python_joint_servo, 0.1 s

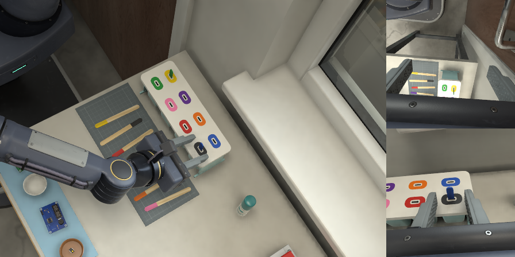R joints -21 77 17 48 32 42 91, 579 283 105, 0 87 -49, 100 0 0, 40. L joints 0 -30 2 113 -19 97 -1, 203 305 299, 0 0 -100, 0 100 0, 110. Torso joints 462. Camera 830 -32 1171, -25 29 -92, 53 84 12
right.servo_j([-0.366, 1.346, 0.299, 0.845, 0.551, 0.741, 1.591])
right.gripper.move(0.040)
left.servo_j([0.002, -0.521, 0.037, 1.980, -0.333, 1.687, -0.009])
left.gripper.move(0.110)
torso.move(0.462)

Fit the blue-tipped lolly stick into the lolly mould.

right.servo_j([-0.353, 1.297, 0.297, 0.881, 0.551, 0.754, 1.598])
